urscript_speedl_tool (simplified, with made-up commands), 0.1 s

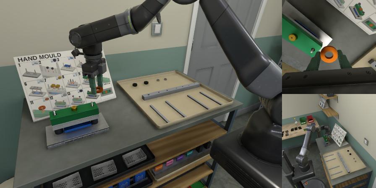R -181 336 659, 1 100 1, 29 -1 96, 45. Base. Camera 499, 1 48 88, 100 -3 0

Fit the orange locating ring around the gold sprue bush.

speedl(in_tool([0.098, -0.214, -0.021, 0.00, 0.00, 0.00]), a=5)
rq_move(173)
set_base([0.000, 0.000, 0.00])
